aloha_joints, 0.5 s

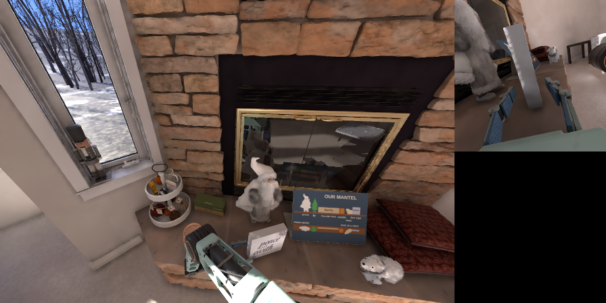R joints -40 106 5 61 -67 98 -10, 422 37 61, 25 -97 -3, -97 -25 1, 75. Torso joints 76. Base. Head 0 31. Camera 10 135 920, 86 0 -51, 0 -100 0
[-0.697, 1.853, 0.092, 1.073, -1.171, 1.711, -0.168, 0.55, 0.076, 0.000, 0.000, 0.000, 0.001, 0.540]

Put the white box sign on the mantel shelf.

[-0.626, 1.832, 0.063, 1.158, -1.220, 1.647, -0.133, 0.55, 0.076, 0.000, 0.000, 0.000, 0.001, 0.540]
